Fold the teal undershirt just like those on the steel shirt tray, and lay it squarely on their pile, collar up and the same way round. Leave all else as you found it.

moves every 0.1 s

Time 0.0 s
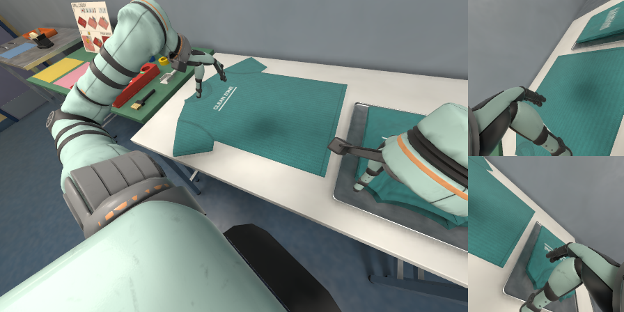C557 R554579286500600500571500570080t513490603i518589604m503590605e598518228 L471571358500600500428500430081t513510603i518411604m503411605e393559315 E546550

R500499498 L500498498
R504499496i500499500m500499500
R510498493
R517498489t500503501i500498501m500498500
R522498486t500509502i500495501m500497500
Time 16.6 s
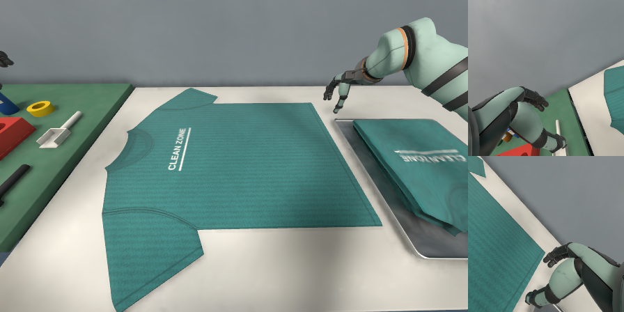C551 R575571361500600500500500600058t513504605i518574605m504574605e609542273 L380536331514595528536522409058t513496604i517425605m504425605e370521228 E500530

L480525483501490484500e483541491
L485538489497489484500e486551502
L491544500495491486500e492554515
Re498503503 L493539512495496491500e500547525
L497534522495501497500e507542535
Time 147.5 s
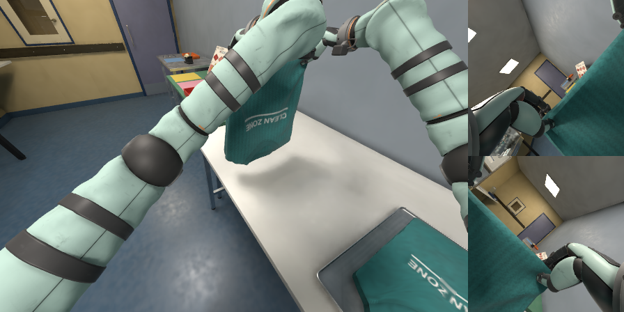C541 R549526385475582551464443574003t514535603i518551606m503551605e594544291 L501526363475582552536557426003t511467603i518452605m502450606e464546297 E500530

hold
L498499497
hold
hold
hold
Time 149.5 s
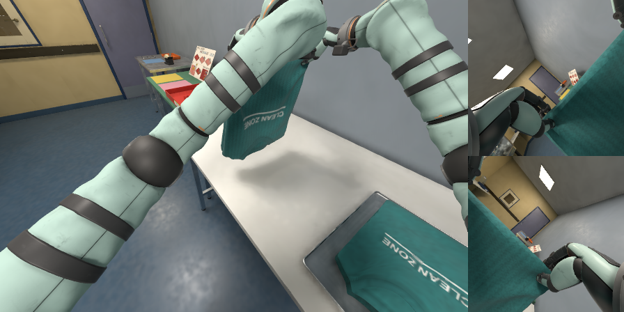C541 R549526385475582551464443574003t513535603i518551606m503551605e594544290 L501526362475582552536557426003t511467603i518452605m502450606e464547297 E500530

B487506443
B486506437
B485507433
B484507428
Rm501490495 B483507425
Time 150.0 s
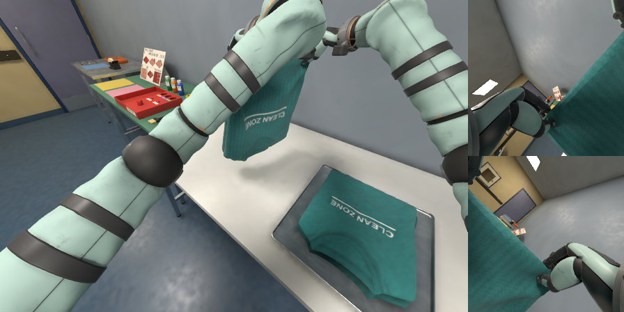C541 R549526385475582551464443574003t513535603i518551605m503551605e594544290 L500526362475582552536557426003t512467603i518452605m502450606e464547297 E500530

B482508423
B482508421
B482508420
B483508422
B483508424
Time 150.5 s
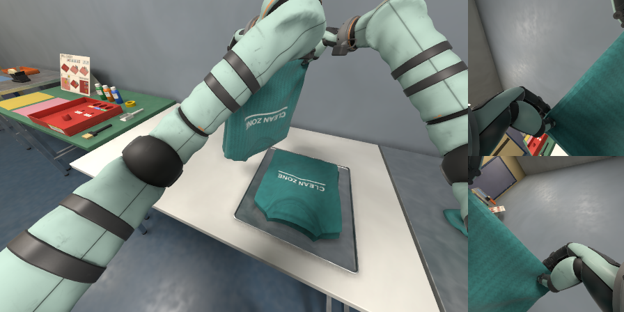C541 R549526385475582552464443574003t512535603i518550605m503551605e594544291 L500526362475582552536557426003t513467603i518452605m502450605e464547297 E500530

B483508426
B484507430
B486507435
B487506441
Rm501489495 Lt503472485 B488505447
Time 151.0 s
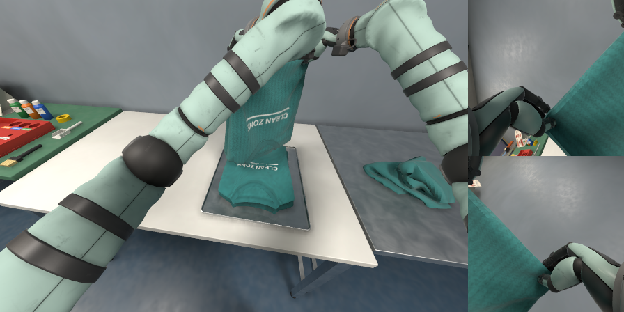C541 R549526385475582552464443574003t511535603i518550605m503551605e594544291 L500526362475582552536557426003t514467603i518452605m502451605e464547297 E500530

B489504454
B491504462
B493503470
B495502479
B498501488
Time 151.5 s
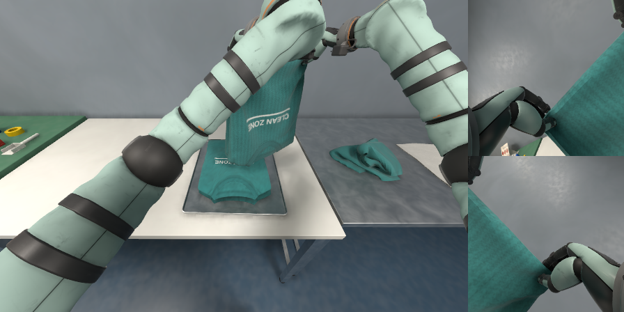C541 R549526385475582552464443574003t510535603i518550605m503552605e594544291 L500526362475582552536557426003t514467603i518452605m502451605e464547298 E500530

hold
hold
hold
hold
hold
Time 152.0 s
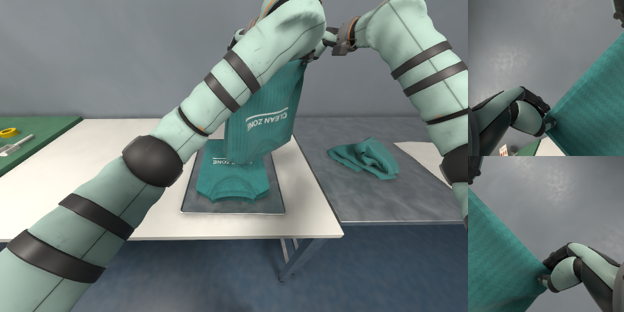C541 R549526385475582551464443574003t510535603i518550605m503552605e594544290 L500526362475582552536557426003t514466603i518452605m502451605e464547297 E500530

hold
hold
hold
hold
hold
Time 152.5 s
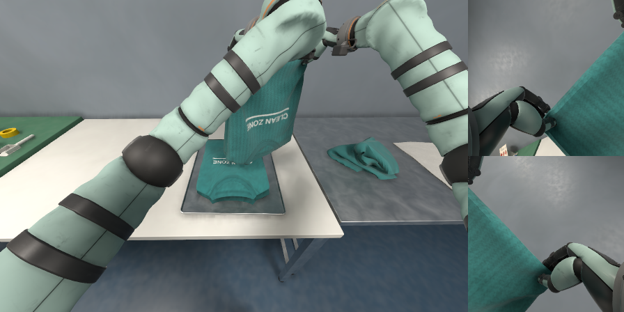C541 R549526385475582551464443574003t510535603i518550605m503552605e594544290 L501526362475582552536557426003t514466603i518452605m502451605e464547297 E500530

hold
hold
hold
hold
hold
